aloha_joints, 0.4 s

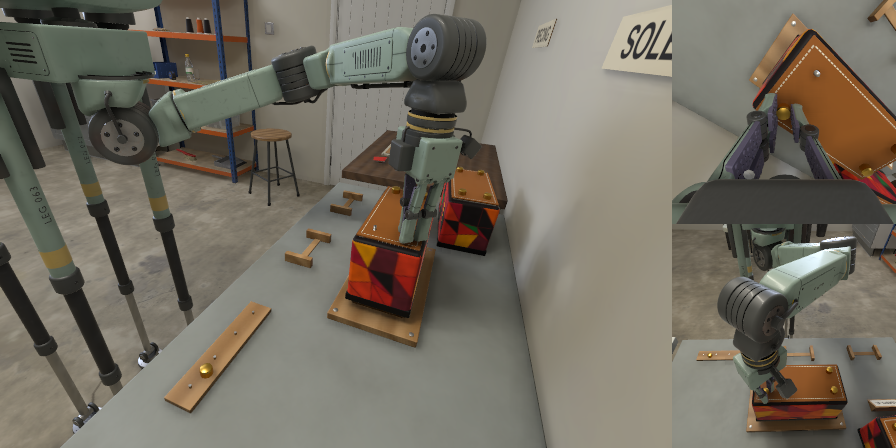R joints -38 108 85 79 73 98 -78, 801 -39 966, 0 0 -100, -57 82 0, 16. Torso joints 617. Base. Camera 804 -490 1209, -23 84 -49, 95 30 6
[-0.655, 1.887, 1.484, 1.375, 1.277, 1.710, -1.358, 0.13, 0.617, 0.000, 0.000, 0.000]

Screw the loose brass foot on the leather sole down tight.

[-0.649, 1.841, 1.427, 1.371, 1.331, 1.757, -0.483, 0.00, 0.618, 0.000, 0.000, 0.000]
